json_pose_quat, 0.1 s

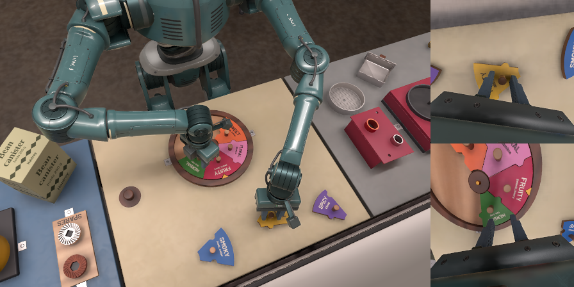R 406 -95 78, 2 -2 -100, 93 38 1, 34. L 628 43 28, 19 -7 -98, -35 -94 -1, 34. Base. Camera 753 -209 871, -42 20 -88, 38 93 3
{"right": {"position": [0.406, -0.095, 0.078], "rotation": [0.014, 0.559, 0.829, -0.003], "gripper": 0.034}, "left": {"position": [0.628, 0.043, 0.028], "rotation": [0.015, 0.979, -0.176, 0.102], "gripper": 0.034}, "base": [0.000, 0.000, 0.000]}

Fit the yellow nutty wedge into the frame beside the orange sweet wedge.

{"right": {"position": [0.456, -0.108, 0.079], "rotation": [0.032, 0.491, 0.870, -0.014]}, "left": {"position": [0.628, 0.043, 0.026], "rotation": [0.015, 0.979, -0.175, 0.102], "gripper": 0.000}}
